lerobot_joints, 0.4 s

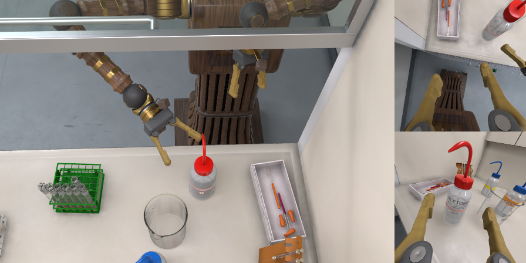R joints 130 63 35 122 -50 17 -32, 533 -195 136, 75 64 -17, 65 -76 0, 100. L joints 147 11 70 105 -60 -71 -71, 392 -9 227, 38 0 -92, 40 -90 16, 80. Torso joints 343. Camera 1100 -200 1227, -49 4 -87, 4 100 2
{"right_j1.pos": 130.0, "right_j2.pos": 63.0, "right_j3.pos": 35.3, "right_j4.pos": 122.4, "right_j5.pos": -50.3, "right_j6.pos": 17.3, "right_j7.pos": -31.9, "right_grip.pos": 100, "left_j1.pos": 147.2, "left_j2.pos": 10.9, "left_j3.pos": 70.0, "left_j4.pos": 105.2, "left_j5.pos": -59.8, "left_j6.pos": -71.4, "left_j7.pos": -71.1, "left_grip.pos": 80, "t1.pos": 343.3}

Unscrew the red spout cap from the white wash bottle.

{"right_j1.pos": 119.4, "right_j2.pos": 47.3, "right_j3.pos": 42.1, "right_j4.pos": 110.1, "right_j5.pos": -47.9, "right_j6.pos": 23.0, "right_j7.pos": -27.1, "right_grip.pos": 100, "left_j1.pos": 147.2, "left_j2.pos": 10.8, "left_j3.pos": 70.0, "left_j4.pos": 105.2, "left_j5.pos": -59.8, "left_j6.pos": -71.4, "left_j7.pos": -71.1, "left_grip.pos": 80, "t1.pos": 343.2}
